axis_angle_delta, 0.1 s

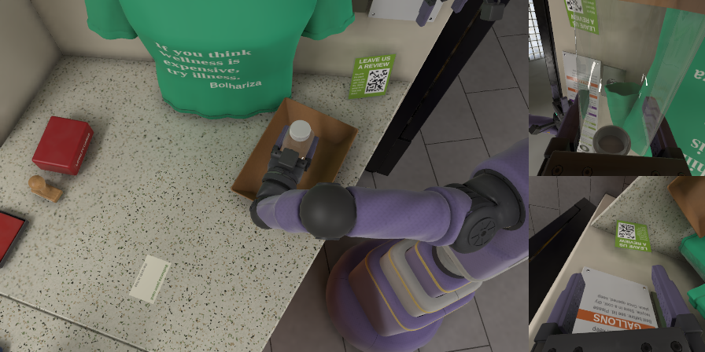R 379 7 324, 0 0 -100, 0 100 0, 68. L 341 294 130, 67 -74 0, 74 67 0, 54. Camera -14 565 937, 35 -19 -92, -43 -90 2

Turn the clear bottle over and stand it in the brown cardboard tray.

right position: 0.0 0.0 0.0; rotation: 0.71 -0.70 -0.02 0.1
left position: 0.0 0.0 0.1; gripper: 6.8
